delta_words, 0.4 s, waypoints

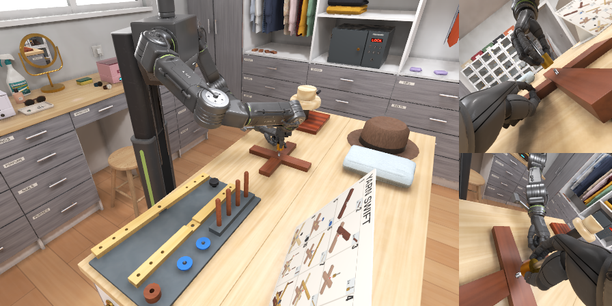R 196 556 941, 0 100 0, -1 0 100, 21, tips 13 23 104, 20 57 105, 5 58 104, -9 36 47, -18 36 42. L 198 633 1034, 31 87 -38, -72 48 50, 0, tips 28 -66 79, 24 -95 100, 4 -33 54, -8 -32 49, -18 -32 46. Base. Camera 629, -1 54 84, 100 1 0

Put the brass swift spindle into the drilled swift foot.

R left 3 down 8 near 8 tipaway 3 tipright 2 close 15t501515495i499492498m500492497r500500500l501499501 L right 1 down 2 tipaway 0t500500500i499508504m500500500r500500500l500500500 B500500500
